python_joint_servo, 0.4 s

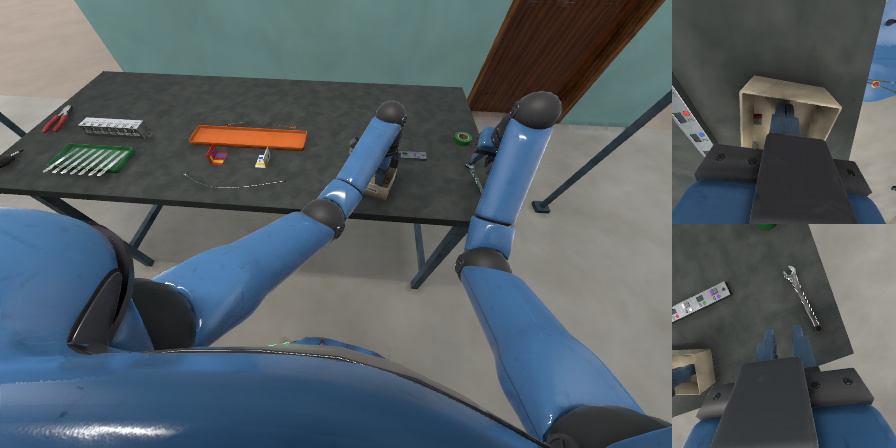R joints 3 45 91 0 -110 0, 706 -254 140, 44 -3 -90, -6 -100 0, 26. L joints -18 53 58 2 -110 -81, 667 12 28, -1 -3 -100, -98 18 0, 0. Torso joints 523. Camera 98 17 616, 53 13 -84, 24 -97 0
right.servo_j([0.060, 0.786, 1.593, -0.002, -1.923, 0.001])
right.gripper.move(0.026)
left.servo_j([-0.321, 0.916, 1.008, 0.039, -1.923, -1.416])
left.gripper.move(0.000)
torso.move(0.523)

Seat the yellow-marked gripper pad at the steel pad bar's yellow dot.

left.servo_j([-0.243, 0.908, 1.012, 0.304, -1.884, -1.409])
left.gripper.move(0.028)
